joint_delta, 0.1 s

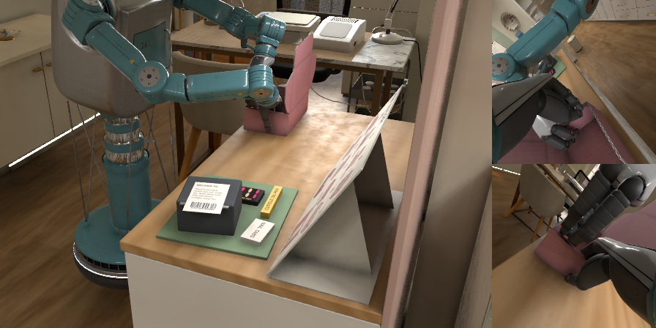R joints 67 17 -40 55 83 -82 -70, 596 -108 843, 1 12 -99, 1 99 12, 7, tips 15 38 123, 21 59 124, 4 61 124. L joints 78 0 -62 63 79 -72 -37, 535 -101 904, 0 -1 -100, -1 100 -1, 0, tips 14 -39 124, 21 -48 124, 4 -49 124. Torso joints 250. Base. Camera 1072 -1476 1486, -33 82 -47, 93 38 1

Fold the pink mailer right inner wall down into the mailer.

R502499500497501499499493t501502500i500498500m500499500 L490500493494494505493501t501497499i501496501 B500500500
